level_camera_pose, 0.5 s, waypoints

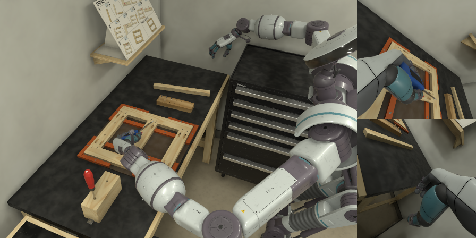R 303 1072 1859, -16 97 20, -95 -9 -30, 65, tips 21 15 153, 30 100 155, 6 100 155. L -179 1012 1020, 33 33 88, 91 -37 -21, 35, tips 20 -30 153, 29 -86 155, 7 -86 153. Base. Camera 1154, 2 66 75, 100 -3 0
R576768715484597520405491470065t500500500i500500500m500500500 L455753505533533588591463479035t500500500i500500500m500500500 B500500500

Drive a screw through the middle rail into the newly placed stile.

Rm500501500 L454765502533525591589460479020t503462487i500523493m500517494
